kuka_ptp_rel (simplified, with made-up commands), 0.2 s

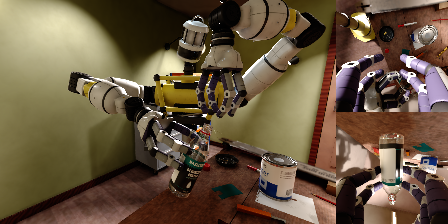R joints 104 31 -108 107 28 -15 -28, 800 114 158, 50 81 -32, -87 45 -21, 64, tips 30 -44 234, 29 46 234, -29 46 234, -29 -45 234. L joints 141 29 -119 97 -47 86 99, 617 198 278, 1 0 -100, 73 68 0, 53, tips 29 40 235, 29 -39 235, -29 -39 234, -29 40 235. Torso joints 554. Camera 1294 170 396, -95 -25 -19, -26 97 0

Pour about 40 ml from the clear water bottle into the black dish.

R: PTP_REL {A1 -7.58, A2 0.10, A3 6.46, A4 -6.14, A5 -3.31, A6 5.50, A7 1.20}
R: GRIP(49.6)
L: GRIP(53.3)
